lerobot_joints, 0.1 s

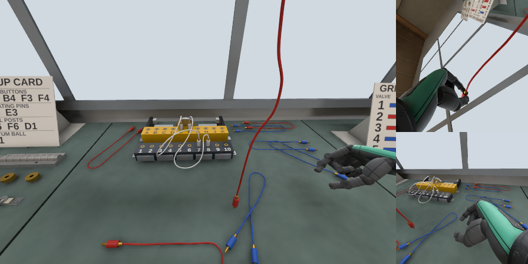R joints 124 119 -105 126 117 -55 14, 398 -334 141, 0 66 -75, 100 1 0, 18, tips 15 24 124, 15 69 126, 6 44 74, -10 40 66, -22 39 59. L joints 125 11 -53 105 39 -73 -35, 456 -111 598, 99 1 14, -1 100 0, 4, tips 16 -33 124, 16 -58 125, 6 -45 64, -10 -42 57, -22 -41 52. Torso joints 169. Base. Camera 192 -4 427, 81 -4 -58, -4 -100 1
{"right_j1.pos": 124.5, "right_j2.pos": 118.9, "right_j3.pos": -105.4, "right_j4.pos": 125.9, "right_j5.pos": 116.6, "right_j6.pos": -55.4, "right_j7.pos": 14.0, "right_grip.pos": 18, "right_thumb_x.pos": 14.8, "right_thumb_y.pos": 23.8, "right_thumb_z.pos": 124.2, "right_index_x.pos": 15.3, "right_index_y.pos": 69.5, "right_index_z.pos": 125.5, "right_middle_x.pos": 6.4, "right_middle_y.pos": 43.5, "right_middle_z.pos": 73.9, "right_ring_x.pos": -9.7, "right_ring_y.pos": 40.4, "right_ring_z.pos": 66.0, "right_little_x.pos": -21.5, "right_little_y.pos": 38.8, "right_little_z.pos": 59.4, "left_j1.pos": 125.1, "left_j2.pos": 11.4, "left_j3.pos": -52.8, "left_j4.pos": 104.5, "left_j5.pos": 39.2, "left_j6.pos": -73.2, "left_j7.pos": -34.7, "left_grip.pos": 4, "left_thumb_x.pos": 15.9, "left_thumb_y.pos": -32.6, "left_thumb_z.pos": 124.4, "left_index_x.pos": 16.1, "left_index_y.pos": -57.5, "left_index_z.pos": 125.5, "left_middle_x.pos": 6.3, "left_middle_y.pos": -44.9, "left_middle_z.pos": 63.7, "left_ring_x.pos": -10.4, "left_ring_y.pos": -42.5, "left_ring_z.pos": 57.0, "left_little_x.pos": -21.6, "left_little_y.pos": -41.3, "left_little_z.pos": 51.8, "t1.pos": 169.2, "forward.pos": 0.0, "left.pos": 0.0, "turn_left.pos": 0.0}

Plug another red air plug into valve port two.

{"right_j1.pos": 124.3, "right_j2.pos": 118.8, "right_j3.pos": -105.8, "right_j4.pos": 125.7, "right_j5.pos": 116.6, "right_j6.pos": -55.1, "right_j7.pos": 13.7, "right_grip.pos": 18, "right_thumb_x.pos": 14.9, "right_thumb_y.pos": 23.1, "right_thumb_z.pos": 124.1, "right_index_x.pos": 15.3, "right_index_y.pos": 69.9, "right_index_z.pos": 125.6, "right_middle_x.pos": 6.3, "right_middle_y.pos": 43.6, "right_middle_z.pos": 74.1, "right_ring_x.pos": -9.7, "right_ring_y.pos": 40.4, "right_ring_z.pos": 65.6, "right_little_x.pos": -20.9, "right_little_y.pos": 39.5, "right_little_z.pos": 58.6, "left_j1.pos": 129.1, "left_j2.pos": 10.4, "left_j3.pos": -52.1, "left_j4.pos": 98.5, "left_j5.pos": 42.8, "left_j6.pos": -71.7, "left_j7.pos": -37.3, "left_grip.pos": 0, "left_thumb_x.pos": 16.9, "left_thumb_y.pos": -46.6, "left_thumb_z.pos": 120.4, "left_index_x.pos": 18.1, "left_index_y.pos": -43.5, "left_index_z.pos": 120.5, "left_middle_x.pos": 6.3, "left_middle_y.pos": -45.6, "left_middle_z.pos": 63.1, "left_ring_x.pos": -10.4, "left_ring_y.pos": -43.5, "left_ring_z.pos": 56.0, "left_little_x.pos": -21.6, "left_little_y.pos": -41.3, "left_little_z.pos": 50.8, "t1.pos": 171.2, "forward.pos": 0.0, "left.pos": 0.1, "turn_left.pos": 0.0}
